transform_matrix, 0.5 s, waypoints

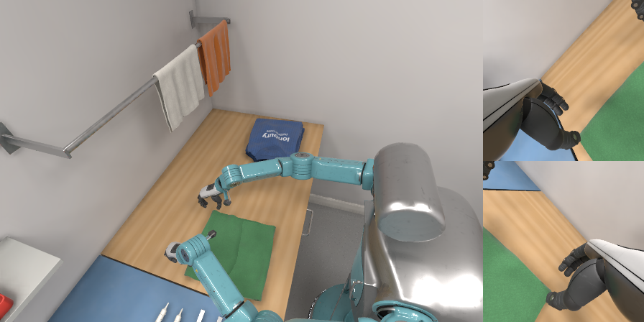R 737 -95 862, 0 -1 -100, 100 8 0, 43, tips 16 18 124, 21 76 125, 4 76 125. L 737 155 862, 0 0 -100, -100 9 0, 43, tips 15 -18 124, 21 -75 125, 4 -76 125. Base. Camera 358 444 1730, 28 -66 -69, -94 -33 -6
right matrix: -0.084 0.996 0.005 0.737 0.996 0.084 -0.008 -0.095 -0.008 0.004 -1.000 0.862; gripper: 0.043; thumb: 0.016 0.018 0.124; index: 0.021 0.076 0.125; middle: 0.004 0.076 0.125
left matrix: -0.093 -0.996 -0.003 0.737 -0.996 0.093 0.002 0.155 -0.001 0.003 -1.000 0.862; gripper: 0.043; thumb: 0.015 -0.018 0.124; index: 0.021 -0.075 0.125; middle: 0.004 -0.076 0.125
base: 0.000 0.000 0.000

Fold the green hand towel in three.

right matrix: -0.084 0.996 0.004 0.737 0.996 0.084 -0.008 -0.095 -0.008 0.004 -1.000 0.862; thumb: 0.015 0.018 0.124; index: 0.021 0.075 0.125
left matrix: -0.094 -0.996 -0.003 0.737 -0.996 0.094 0.002 0.155 -0.001 0.004 -1.000 0.863; thumb: 0.015 -0.019 0.124; index: 0.021 -0.076 0.126
base: 0.014 0.000 0.000
